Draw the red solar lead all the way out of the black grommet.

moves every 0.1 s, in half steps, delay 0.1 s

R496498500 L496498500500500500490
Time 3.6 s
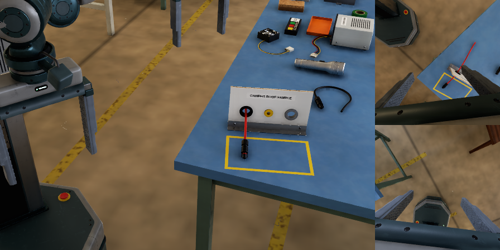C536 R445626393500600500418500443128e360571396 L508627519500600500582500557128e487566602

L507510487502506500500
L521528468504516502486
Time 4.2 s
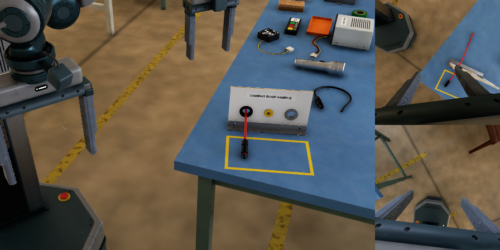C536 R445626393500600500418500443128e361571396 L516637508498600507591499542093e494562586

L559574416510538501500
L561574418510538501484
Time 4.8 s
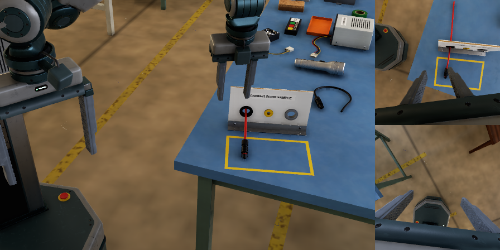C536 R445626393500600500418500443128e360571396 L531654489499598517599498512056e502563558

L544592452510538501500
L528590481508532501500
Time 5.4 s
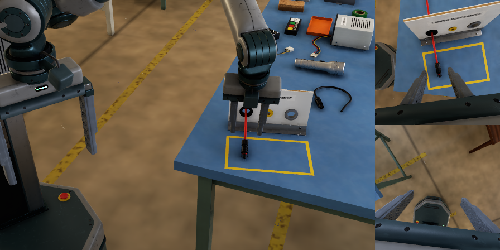C536 R445626393500600500418500443128e360571396 L539673483503597524599500488056e506572539

hold
L498498500
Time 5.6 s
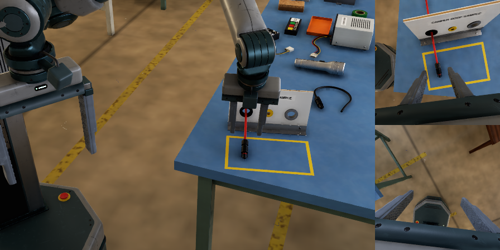C536 R445626393500600500418500443128e360571396 L538673483503597524599500487056e506572539

hold
hold
L496496502
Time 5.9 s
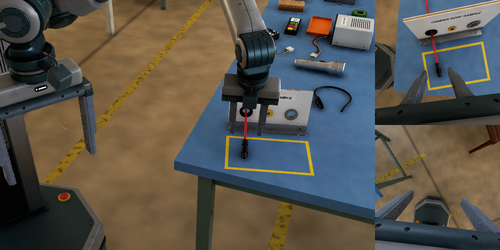C536 R445626393500600500418500443128e360571396 L539673483503597524599500487056e506572539

L496494502
hold
hold
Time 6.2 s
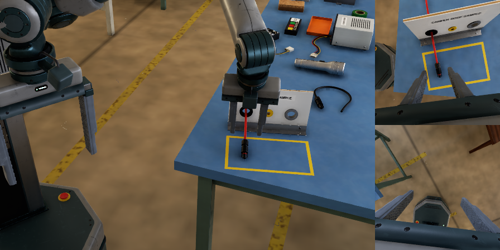C536 R445626393500600500418500443128e360571396 L538673483503597524599500487056e506572539

hold
L499522506500498500500
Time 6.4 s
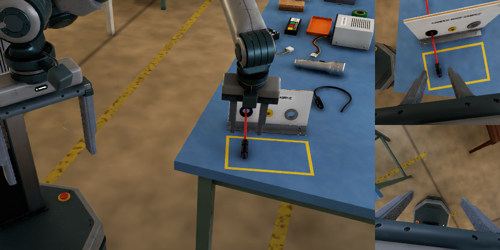C536 R445626393500600500418500443128e360571396 L538673483503597524599500487056e506572539

L499546510
L501566514500496500500
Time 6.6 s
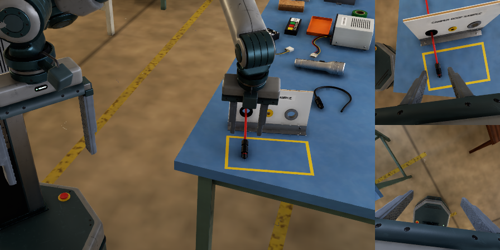C536 R445626393500600500418500443128e360571396 L538675483503597524599500487056e507573539

L501568514
L501560512498496500500
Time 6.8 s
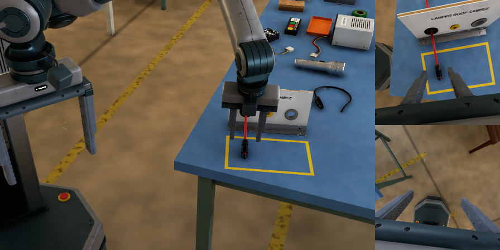C536 R445626393500600500418500443128e360571396 L539681484503597524599500488056e508575539

L501544510
L499526506
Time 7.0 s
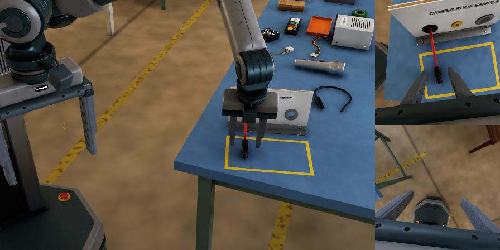C536 R445626393500600500418500443128e360571396 L539686485502597524599500489056e509578538

hold
hold
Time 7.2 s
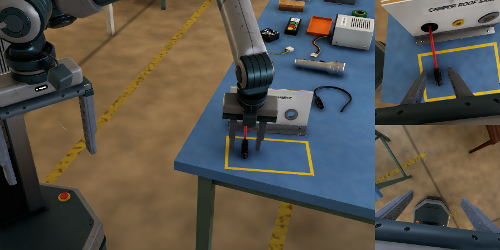C536 R445626393500600500418500443128e360571396 L539689486502597524599500490056e509580538

L498498500500500500460
L498498500500500500460
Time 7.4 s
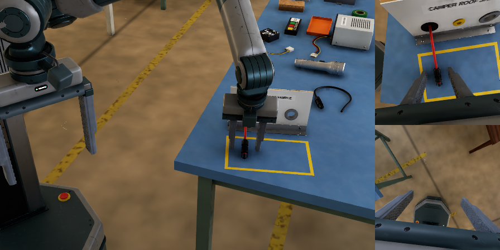C536 R445626393500600500418500443128e360571396 L539689486502597524599500490053e509580538

L498496500500500500462
hold
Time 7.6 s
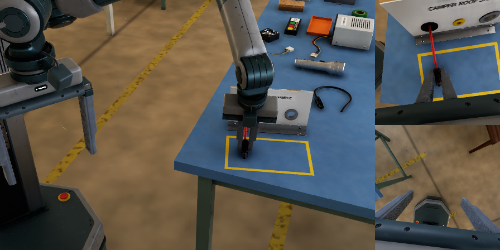C536 R445626393500600500418500443128e360571396 L539689486502597524599500490017e509580538

hold
hold
hold
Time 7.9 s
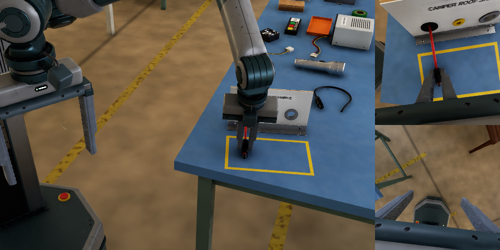C536 R445626393500600500418500443128e360571396 L539689486502597524599500490017e509580538

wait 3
L496498500
hold
hold
L488490473497506494500
L479484444493512491500
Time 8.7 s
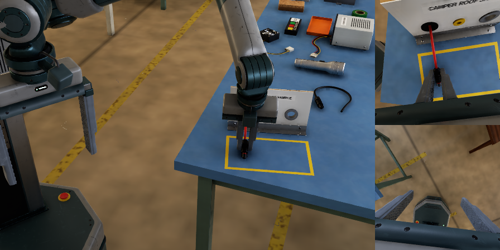C536 R445626393500600500418500443128e360571396 L539689486502597524599500490017e509580538

L464478413489518485500
L455476400484522483500
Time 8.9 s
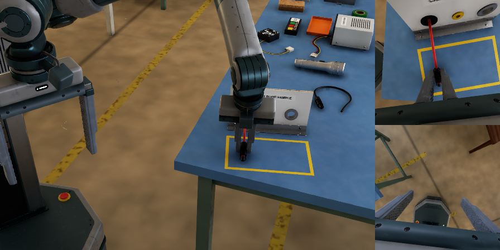C536 R445626393500600500418500443128e360571396 L538688481506597522599497486017e509579536

L446476392480526484500
L438476393479528486500
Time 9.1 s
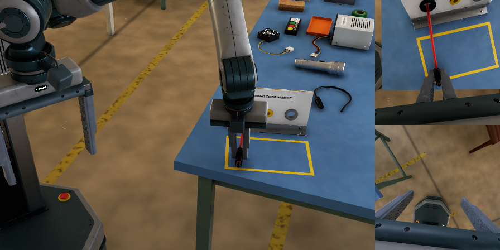C536 R445626393500600500418500443128e360571396 L533685469514598515597490478017e506575530

L428478396479532492500
L421480403480534496500
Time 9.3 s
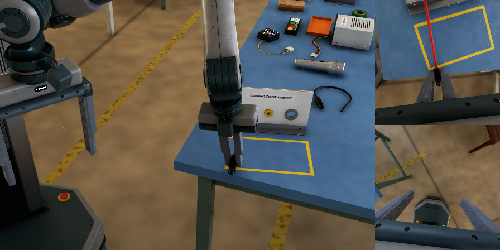C536 R445626393500600500418500443128e360571396 L527684460518598508594485471017e504572527

L412486410480538502500
L406488420479542508500
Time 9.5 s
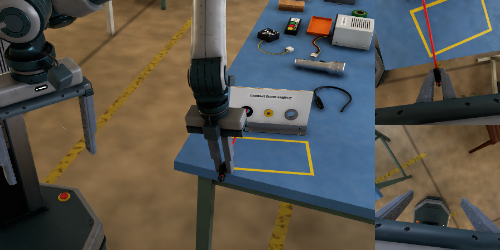C536 R445626393500600500418500443128e360571396 L522683454519598503592483464017e504571526

L406492434481544510500
R498498502 L411494448481544512500
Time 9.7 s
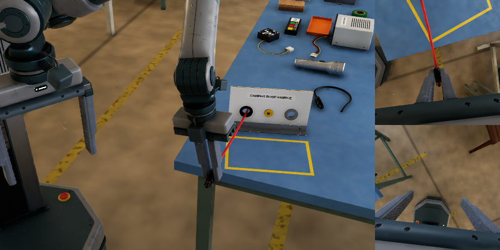C536 R445626393500600500418500443128e360571396 L515682447517598495587482454017e503571524

L416496461483544514500
L423498473487544515500
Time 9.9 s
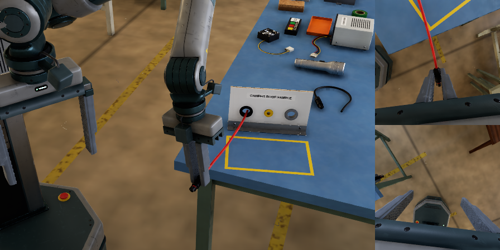C536 R445626393500600500418500443128e361571396 L508682443513598488581482444017e503571524

L430498486493546513500
L439498493501546510500
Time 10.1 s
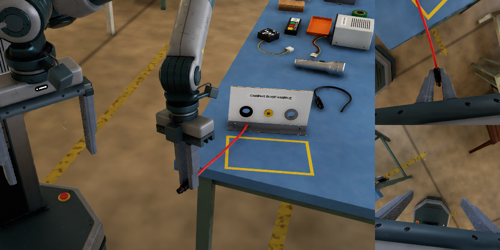C536 R445626393500600500418500443128e361571396 L501682441507598483574483434017e504572526

L450498506505548508500
L463498515509548505500
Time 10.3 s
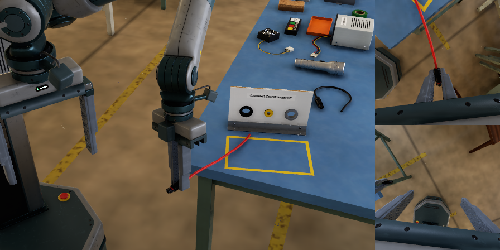C536 R445626394500600500418500443128e361571396 L496682440502598483564485425017e505574526

L481498530508548503500
L494498543510546501500
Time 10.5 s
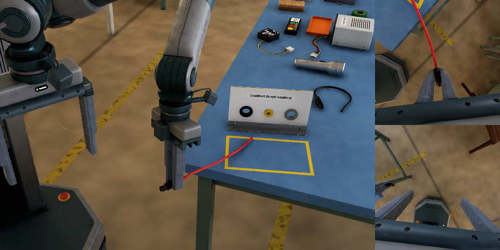C536 R445626393500600500418500443128e361571396 L494682442498599485553488416017e506575527

L509498559510546501500
L520498570510546499500
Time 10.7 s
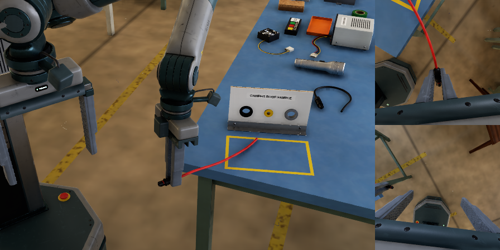C536 R445626393500600500418500443128e361571396 L494682447496599489538491408017e507577530

L536502583510546497500
L546506590509546493500
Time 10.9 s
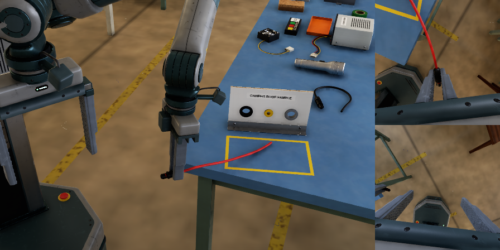C536 R445626393500600500418500443128e361571396 L496682451495599491529493404017e508578533

L557512597509546491500
L563514601509544491500
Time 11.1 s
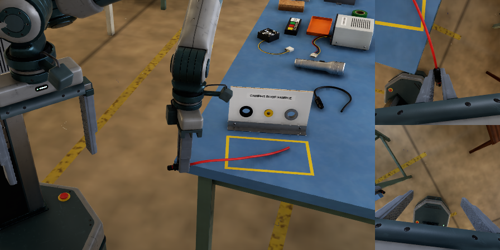C536 R445626393500600500418500443128e361571396 L501683461496600495512495401017e510580542

L569516602509542491500
L569516598507538491500
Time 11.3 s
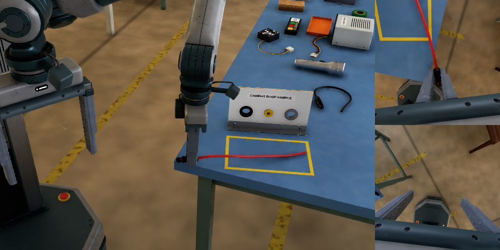C536 R445626393500600500418500443128e361571396 L505684467497600497502497400017e510581546

L562516587505534491500
R496498500 L553516572503528492500
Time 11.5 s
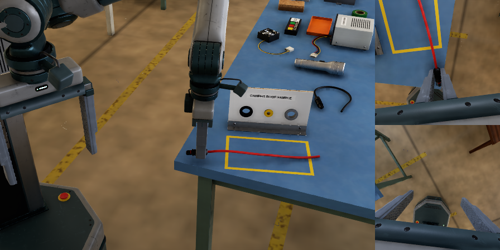C536 R445626393500600500418500443128e361571396 L513686478500600499489499401017e511584556

L534518547501518494500
L519520528
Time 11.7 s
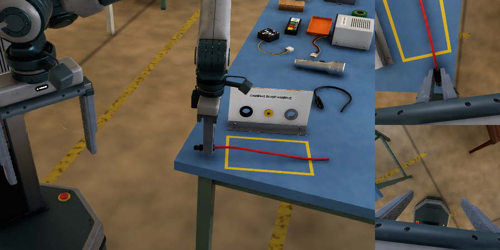C536 R445626394500600500418500443128e361571396 L516687482501600500483500401017e511585559

L507516511
hold
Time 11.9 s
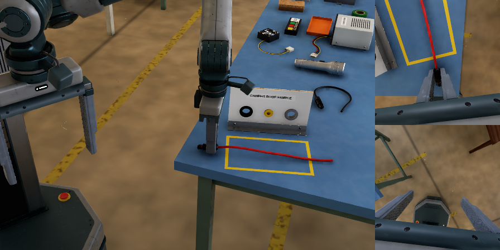C536 R445626393500600500418500443128e360571396 L518689484502600500481500402017e511587562

hold
hold
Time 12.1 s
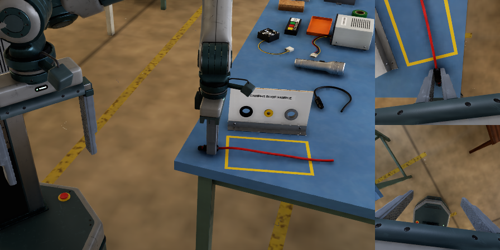C536 R445626393500600500418500443128e360571396 L518690484502600500481501402017e512587562

hold
L496496500500500500540
L496496500500500500540
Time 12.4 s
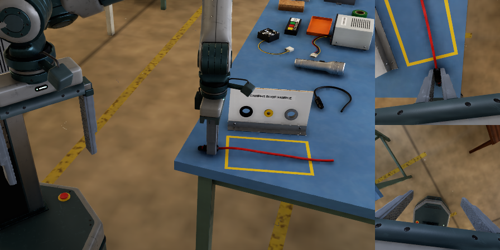C536 R445626393500600500418500443128e360571396 L518690484502600500481500402017e512587562

L498496500500500500540
L498498500500500500517
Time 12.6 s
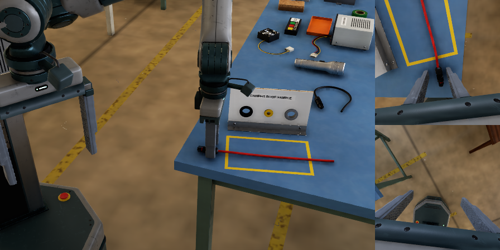C536 R445626393500600500418500443128e360571396 L518690484502600500481500402056e512587562

hold
hold
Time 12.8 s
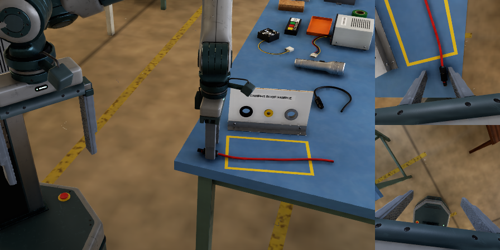C536 R445626393500600500418500443128e360571396 L518690484502600500481500402064e512587562

hold
hold
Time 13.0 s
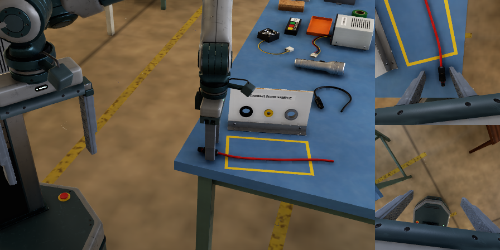C536 R445626393500600500418500443128e360571396 L518690484502600500481500402064e512587562

L496484502e500504504
L494462505
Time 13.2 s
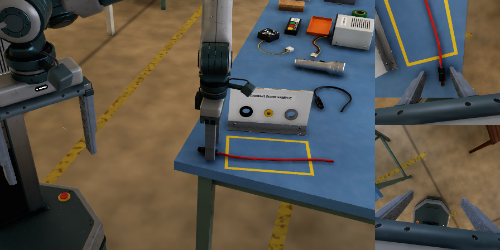C536 R445626393500600500418500443128e360571396 L518690484502600500481501402064e512588562

L489436507
L483414510
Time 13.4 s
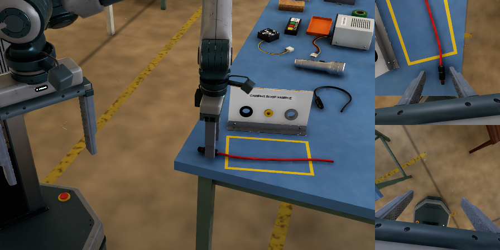C536 R445626393500600500418500443128e360571396 L518687484502600500481500402064e511588563

L477402512
L473398514
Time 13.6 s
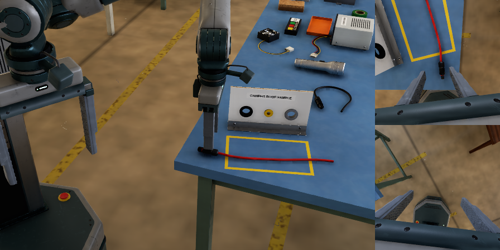C536 R445626393500600500418500443128e360571396 L516680485502600500481500402064e510586565

L471404517
L475414516
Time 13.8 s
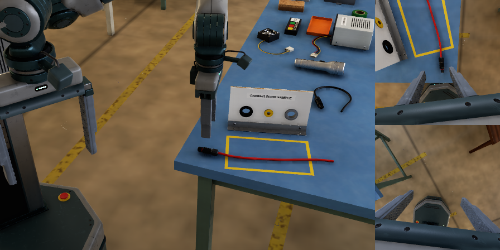C536 R445626393500600500418500443128e360571396 L514671486502600500481500402064e509583568

L481434512
L487460507
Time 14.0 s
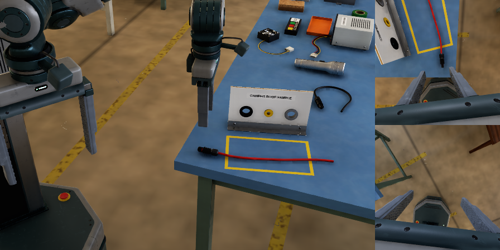C536 R445626393500600500418500443128e361571396 L512664487502600500481500402064e508581571

hold
hold
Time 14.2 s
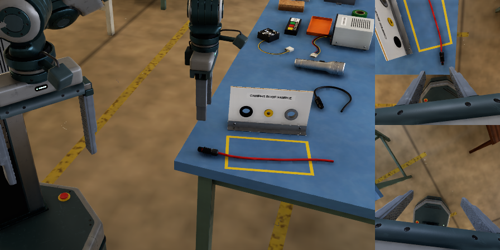C536 R445626393500600500418500443128e361572396 L511661488502600500481500402064e507579572

hold
hold
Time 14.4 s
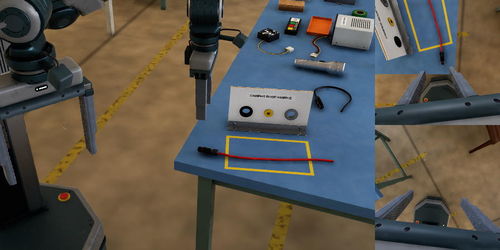C536 R445626393500600500418500443128e361572396 L511661488502600500481500402064e507579572

hold
hold
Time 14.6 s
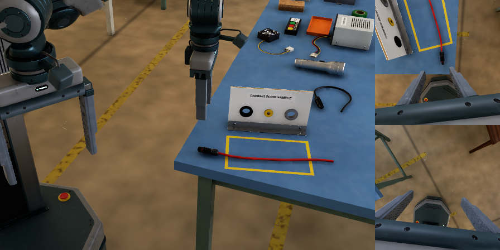C536 R445626393500600500418500443128e361572396 L511661488502600500481500402064e507579572

hold
hold
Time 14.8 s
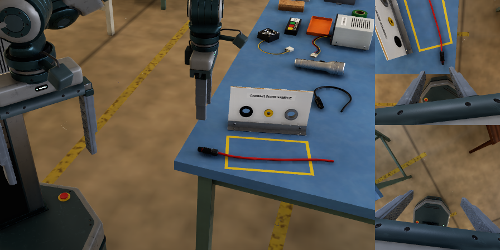C536 R445626393500600500418500443128e361571396 L511661488502600500481500402064e507579572

hold
